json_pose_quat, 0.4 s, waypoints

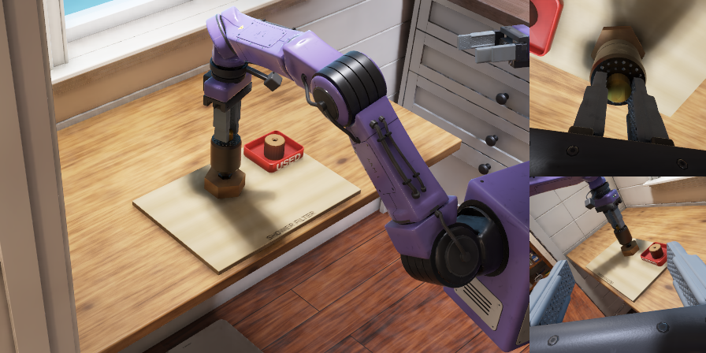R 446 -104 289, 35 93 -10, 89 -36 -26, 94. L 575 360 148, 0 0 -100, -52 86 0, 24. Base. Camera -666 1014 1095, 69 -41 -60, -48 -88 5
{"right": {"position": [0.446, -0.104, 0.289], "rotation": [0.451, -0.661, -0.338, -0.495], "gripper": 0.094}, "left": {"position": [0.575, 0.360, 0.148], "rotation": [0.001, -0.269, 0.963, 0.002], "gripper": 0.024}, "base": [0.000, 0.000, 0.000]}

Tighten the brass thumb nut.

{"right": {"position": [0.447, -0.104, 0.289]}, "left": {"position": [0.574, 0.361, 0.148], "rotation": [0.001, 0.247, 0.969, 0.001], "gripper": 0.013}}
